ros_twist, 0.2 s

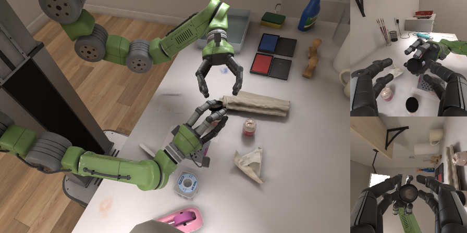R 594 90 173, 46 86 21, 7 21 -98, 30, tips 18 -23 147, 18 23 146, -18 26 147, -18 -27 147. L 581 149 199, 35 -87 -35, -93 -35 -7, 65, tips 18 41 147, 18 -41 146, -18 -41 146, -18 41 146. Camera 703 -299 736, -32 49 -81, 91 39 -12

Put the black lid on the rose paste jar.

right_twist: {linear: {x: 0.053, y: -0.018, z: 0.004}, angular: {x: 0.43, y: 0.44, z: -0.15}}
right_gripper: {position: 0.030}
right_thumb: {thumb_x: 0.000, thumb_y: 0.000, thumb_z: 0.000}
right_index: {index_x: 0.000, index_y: 0.000, index_z: 0.000}
right_middle: {middle_x: 0.000, middle_y: -0.005, middle_z: -0.002}
right_ring: {ring_x: 0.000, ring_y: 0.005, ring_z: -0.003}
left_twist: {linear: {x: 0.013, y: -0.027, z: -0.009}, angular: {x: 0.00, y: 0.00, z: 0.00}}
left_gripper: {position: 0.066}
left_thumb: {thumb_x: 0.000, thumb_y: 0.000, thumb_z: 0.000}
left_index: {index_x: 0.000, index_y: 0.000, index_z: 0.000}
left_middle: {middle_x: 0.000, middle_y: 0.000, middle_z: 0.000}
left_ring: {ring_x: 0.000, ring_y: 0.000, ring_z: 0.000}
